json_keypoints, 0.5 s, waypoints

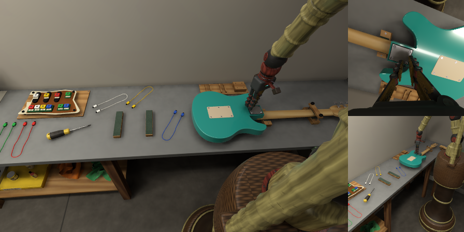R 539 -102 108, 0 0 -100, -35 94 0, 17. Base. Camera -89 362 832, 62 -7 -78, -7 -100 3
{"arm": {"points": [539.9, -102.4, 228.2, 546.0, -119.7, 108.1, 532.8, -84.8, 108.2]}, "base": [0.0, 0.0, 0.000]}

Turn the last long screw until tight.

{"arm": {"points": [543.5, -103.8, 228.2, 561.8, -103.4, 108.2, 524.4, -103.5, 108.3]}, "base": [0.2, -0.2, 0.000]}
